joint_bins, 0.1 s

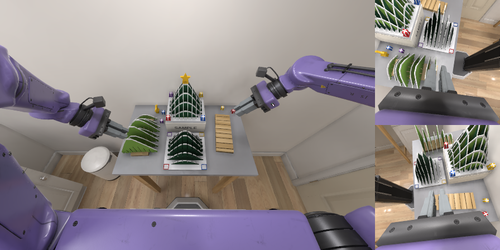R joints 159 53 20 111 1 -69 121, 458 -201 1131, 0 64 -77, 100 0 0, 13. L joints 164 -17 -30 131 82 -87 55, 372 245 1095, 7 -56 -82, -100 -4 -6, 13. Torso joints 796. Base. Head 0 54. Camera 122 0 1501, 58 0 -81, 1 -100 0

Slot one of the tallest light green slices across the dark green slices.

129 128 128 128 128 128 128 37 124 129 129 129 129 132 122 36 128 128 128 128 128 128
